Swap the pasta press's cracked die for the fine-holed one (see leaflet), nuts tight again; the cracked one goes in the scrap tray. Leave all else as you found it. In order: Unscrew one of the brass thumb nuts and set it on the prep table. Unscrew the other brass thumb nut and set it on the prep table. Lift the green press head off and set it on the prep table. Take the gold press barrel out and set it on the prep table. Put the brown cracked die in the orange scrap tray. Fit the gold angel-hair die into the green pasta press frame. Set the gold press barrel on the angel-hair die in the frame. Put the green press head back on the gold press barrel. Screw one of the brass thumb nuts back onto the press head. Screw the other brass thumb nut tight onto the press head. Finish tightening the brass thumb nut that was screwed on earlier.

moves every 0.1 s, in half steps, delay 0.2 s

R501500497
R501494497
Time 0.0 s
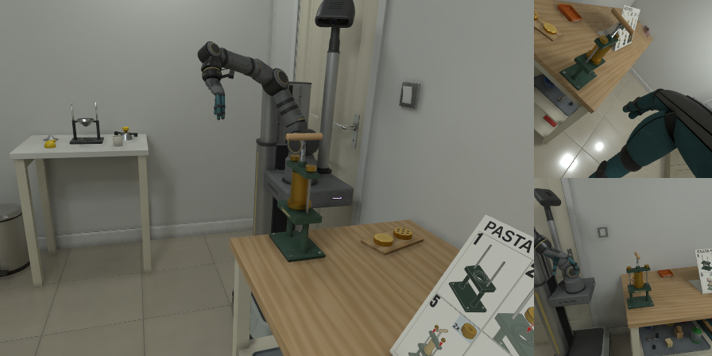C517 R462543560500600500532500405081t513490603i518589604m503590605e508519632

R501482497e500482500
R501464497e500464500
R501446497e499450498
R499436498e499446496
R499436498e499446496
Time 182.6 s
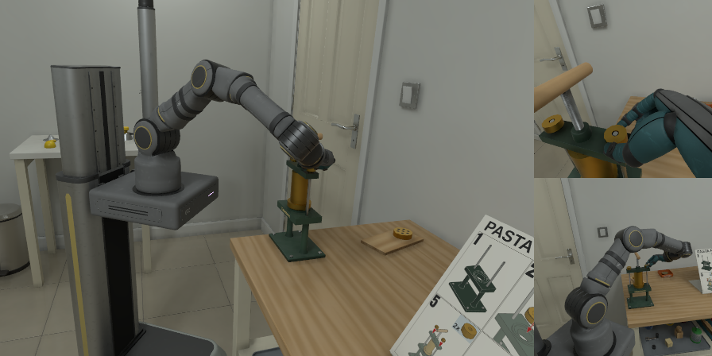C517 R531562478477561576596500529010t513524604i513556605m505536560e467513488

R497500499500542500500m500500497
R499500498500544500500
R499500498500544500500e464460536
R501500497498544501500t510542472i509453467m500500498
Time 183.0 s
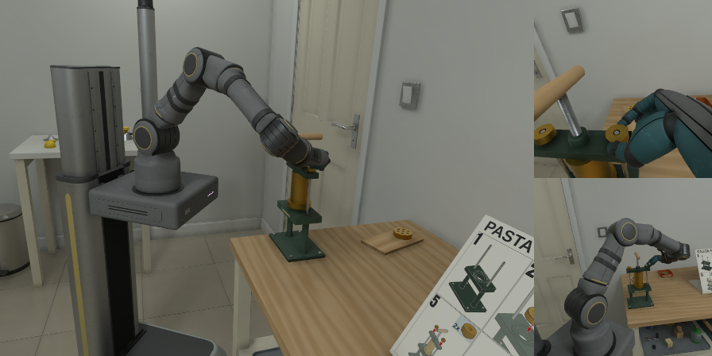C517 R530562479493561579600500509009t510526603i514558605m505536556e462506491

R501500497499546498500
R501500497499546498500
R499500498499546498500t511542472m500501499
R501500497500544500500
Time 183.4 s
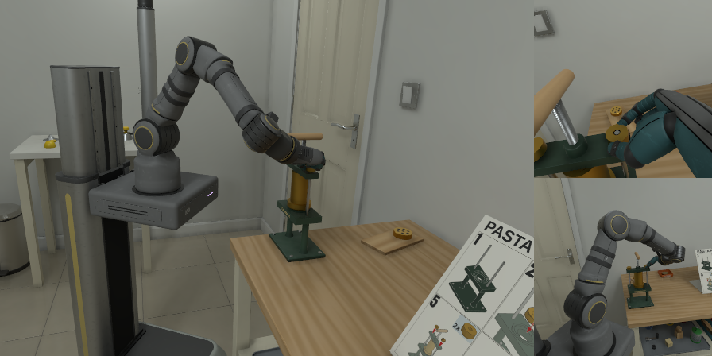C517 R530562479512561578599500485009t510526603i514558605m505536554e456500497

R501500497500544500500
R501500497500546500500
R501500497499546498500
R501500497500540500500
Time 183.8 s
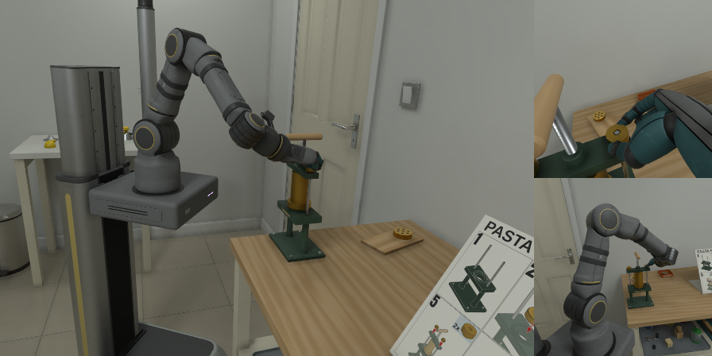C517 R530562479530561574593500462009t510526603i514558605m505537553e449495502

hold
hold
hold
Rt514541473i510453467
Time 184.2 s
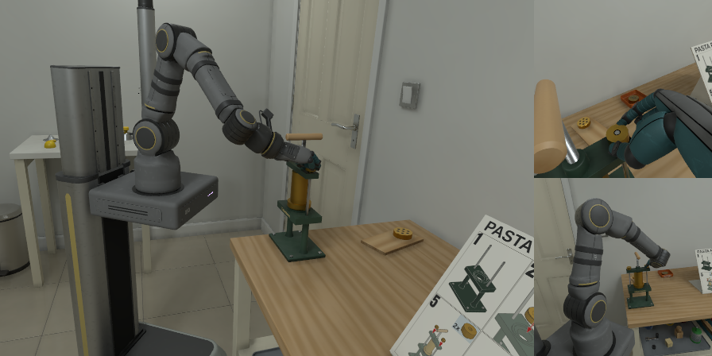C517 R530562479542561567584501446009t508527603i514559605m505537553e442492505

hold
R503500497500500500500
hold
hold
hold
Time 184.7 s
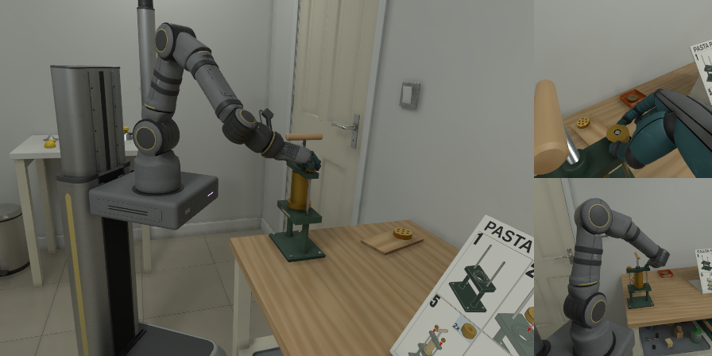C517 R530562479542561567584501446008t508527603i514559605m505537553e441492506

R502500499500500500500
hold
hold
Rt515540473i511452466
R502500499500500500500
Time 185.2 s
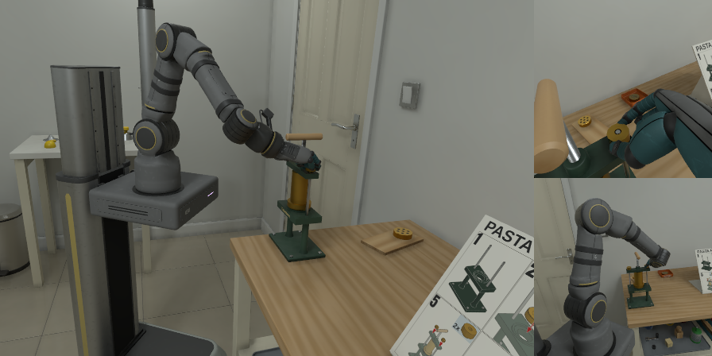C517 R530562480541561568585502447008t509528602i513560605m505537553e441492505

hold
hold
hold
hold
